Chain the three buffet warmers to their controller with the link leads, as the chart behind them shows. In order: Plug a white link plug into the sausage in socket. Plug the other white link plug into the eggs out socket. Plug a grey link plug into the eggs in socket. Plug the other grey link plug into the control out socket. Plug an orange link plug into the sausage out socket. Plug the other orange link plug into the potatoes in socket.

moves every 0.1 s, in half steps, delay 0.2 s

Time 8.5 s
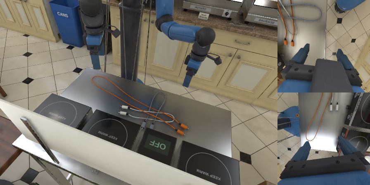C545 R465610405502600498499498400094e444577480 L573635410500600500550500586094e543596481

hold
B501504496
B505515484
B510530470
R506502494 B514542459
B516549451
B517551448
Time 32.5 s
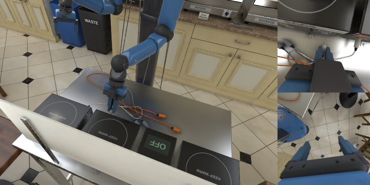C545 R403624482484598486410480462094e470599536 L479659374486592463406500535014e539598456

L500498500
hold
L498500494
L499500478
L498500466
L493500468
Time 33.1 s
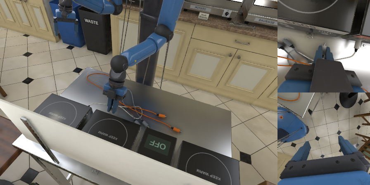C545 R403624482484598486410480462094e470599536 L479659374486592463406500535014e539598456

L491500474
L491498476
L489496475
L489496473
L489498471
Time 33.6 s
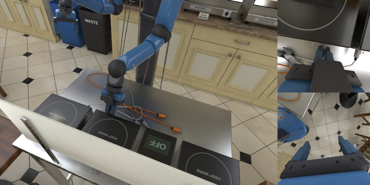C545 R404624482484598486410479462094e470599536 L478659366487592464406500535014e534596449

L489498475
L493498482
L496498494
L500498502
L500496504
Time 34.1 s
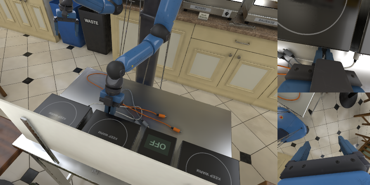C545 R404624482484598486410479462094e470599536 L477659365487593465406500535014e534596448

hold
hold
hold
L500498502500500500500 B500500500
hold
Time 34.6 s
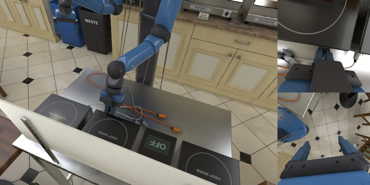C545 R403624481484598486410480462094e470599535 L477659365486592463406500535014e534596449

hold
hold
L500498502500500500518
hold
hold
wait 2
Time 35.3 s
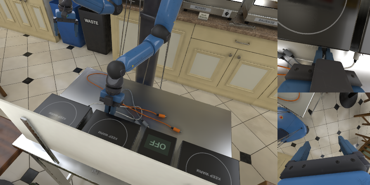C545 R403624481484598486410480462094e470599535 L477659365487592463406500535019e534596449

hold
L502494502
L505474512498494502500
L511456523498486502500
L521456521500476500500
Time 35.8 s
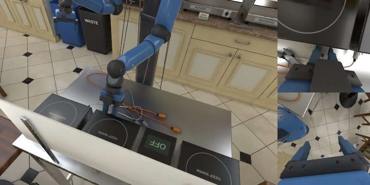C545 R403624481484598486410480462094e470599535 L478656366487592462406500533032e535597450

L527466515500468500500
L534478508500466500500
L542490502502466498500
L546498498502464498500
L544500496500464500500
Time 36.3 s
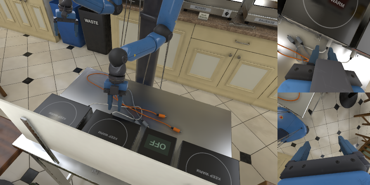C545 R403624482484598486410480462094e470599535 L486648370498592460400500505032e538598454

L544502496500466500500
L546502498500466500500
L546504496500466500500
L544506496500466500500
L542510494500464500500
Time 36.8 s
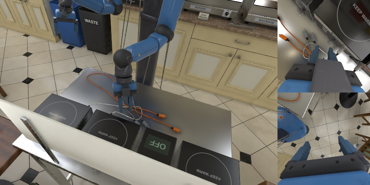C545 R403624481484598486410480462094e470599535 L499649369511592462404499472032e540598455

L538518494502466498500
L526526491502468498500
L518528491500472500500
L508518494498484500500
L502508498
